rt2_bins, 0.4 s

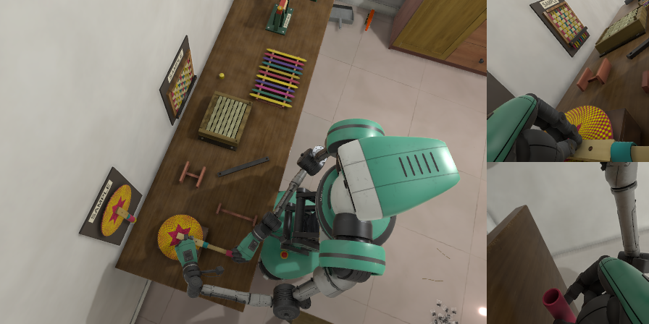R 382 225 55, 61 20 -77, 13 93 34, 9, tips 15 29 124, 16 60 125, 7 45 63, -11 43 56, -22 42 51. L 574 200 68, 19 -38 -91, -40 81 -43, 0, tips 17 -51 122, 25 -54 126, 6 -48 122, -10 -43 56, -22 -42 51. Base. Camera 406 316 1413, 0 -35 -94, -99 -15 5

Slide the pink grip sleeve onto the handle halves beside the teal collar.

0 138 126 128 128 126 128 255 128 128 128 128 128 128 128 128 128 128 128 128 128 128 128 128 128 128 128 128 128 255 128 128 128 128 128 128 128 128 128 128 128 128 128 128 128 128 128 128
